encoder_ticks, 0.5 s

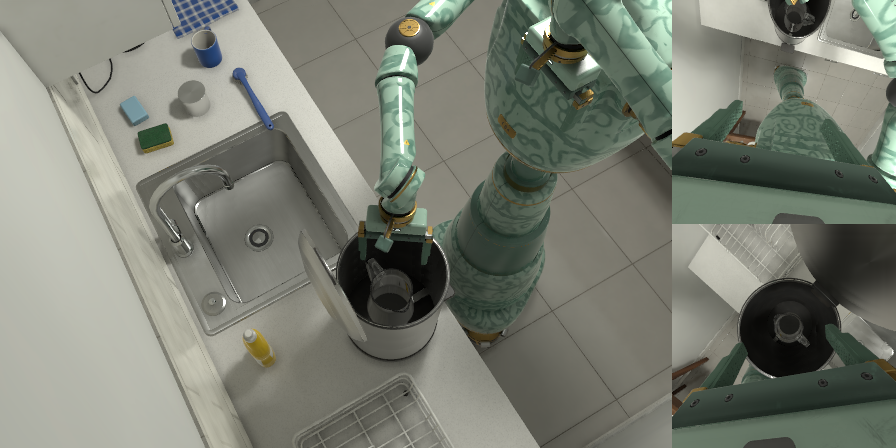R joints 86 -13 -91 48 -119 83 -18, 519 145 471, 18 24 -95, 82 -57 1, 110. L joints 139 36 -84 108 -91 137 -149, 249 140 809, 0 0 -100, 0 -100 0, 110. Torso joints 735. Camera 776 520 1678, -14 -37 -92, -87 48 -6
3027,1901,1011,2593,697,2990,1848,110,3625,2462,1097,3281,1008,3607,350,110,735

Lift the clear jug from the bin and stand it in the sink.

3042,1900,992,2592,727,2982,1850,110,3626,2461,1099,3275,1003,3616,343,110,714
